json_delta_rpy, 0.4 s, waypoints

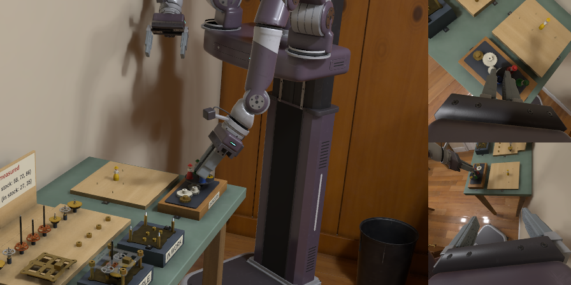R 310 -150 281, 47 50 -73, 70 -71 -4, 94. L 485 255 83, 51 -25 -82, -44 -90 0, 17. Base. Camera 1569 1515 779, -62 -70 -35, -76 64 6

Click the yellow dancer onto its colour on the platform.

{"right": {"position": {"x": -0.1, "y": 0.0, "z": 0.0}}, "left": {"position": {"x": 4.6, "y": -7.7, "z": 39.1}, "rotation": {"roll": 0.0, "pitch": -0.1, "yaw": -0.5}}, "base": {"forward": 0.1, "left": 0.0, "turn_left": 0.0}}
